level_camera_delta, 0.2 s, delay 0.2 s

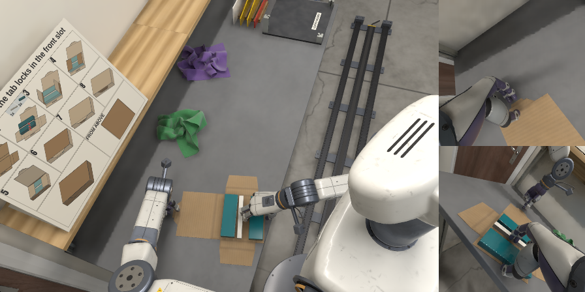R 27 1106 353, -18 98 0, -98 -18 2, 59, tips 15 10 124, 24 84 125, 6 84 125, -10 40 66, -21 39 59. L -265 1101 387, 42 91 -5, 90 -42 -10, 21, tips 15 -28 124, 23 -65 125, 7 -65 125, -10 -40 66, -21 -39 60. Base. Camera 1132, -8 86 50, 100 9 0

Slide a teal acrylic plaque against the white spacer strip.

R497492497499488527501t500500500m500500500r500500501l500500500 L500500500500500500501t500500500i500500500m500499500l501500500 B500500500
